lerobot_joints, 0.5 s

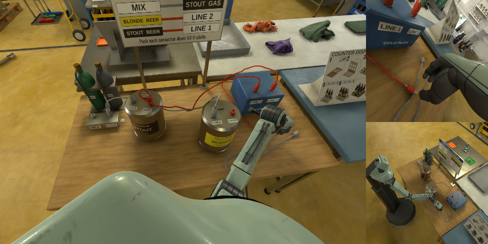R joints -14 23 95 -20 -83 17, 712 95 90, 4 -13 -99, 99 -16 6, 35, tips 19 29 148, 31 83 150, 8 83 150, -13 48 80. Torso joints 577. Base. Head 49 54. Camera 78 55 798, 38 44 -81, 76 -65 0
{"j1.pos": -14.1, "j2.pos": 23.4, "j3.pos": 95.1, "j4.pos": -20.3, "j5.pos": -82.5, "j6.pos": 17.0, "grip.pos": 30, "thumb_x.pos": 19.2, "thumb_y.pos": 29.3, "thumb_z.pos": 148.4, "index_x.pos": 31.1, "index_y.pos": 82.9, "index_z.pos": 149.9, "middle_x.pos": 8.1, "middle_y.pos": 83.1, "middle_z.pos": 149.9, "ring_x.pos": -13.4, "ring_y.pos": 48.4, "ring_z.pos": 79.9, "t1.pos": 577.3, "forward.pos": 0.0, "left.pos": 0.0, "turn_left.pos": 0.0, "pan.pos": 49.1, "tilt.pos": 54.1}

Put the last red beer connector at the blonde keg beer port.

{"j1.pos": -15.1, "j2.pos": 23.0, "j3.pos": 93.6, "j4.pos": -22.9, "j5.pos": -82.6, "j6.pos": 17.0, "grip.pos": 30, "thumb_x.pos": 19.7, "thumb_y.pos": 28.9, "thumb_z.pos": 148.3, "index_x.pos": 30.9, "index_y.pos": 83.5, "index_z.pos": 149.9, "middle_x.pos": 8.8, "middle_y.pos": 83.5, "middle_z.pos": 149.6, "ring_x.pos": -13.3, "ring_y.pos": 48.4, "ring_z.pos": 80.0, "t1.pos": 577.3, "forward.pos": 0.0, "left.pos": 0.0, "turn_left.pos": 0.0, "pan.pos": 49.1, "tilt.pos": 54.1}
